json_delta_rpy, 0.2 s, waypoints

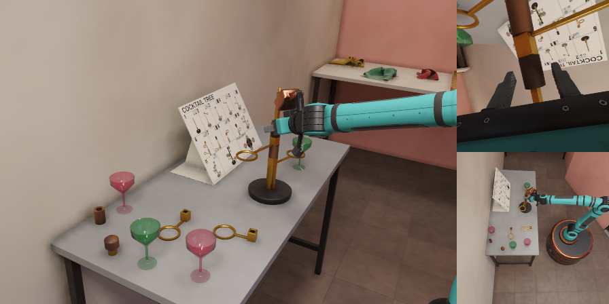R 698 1 247, 87 -23 -43, 25 97 0, 58. Camera -118 902 707, 69 -59 -42, -64 -77 4

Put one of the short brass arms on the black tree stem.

{"arm": {"position": {"x": -1.0, "y": 0.7, "z": -0.6}, "rotation": {"roll": 0.0, "pitch": -0.4, "yaw": 0.0}}}
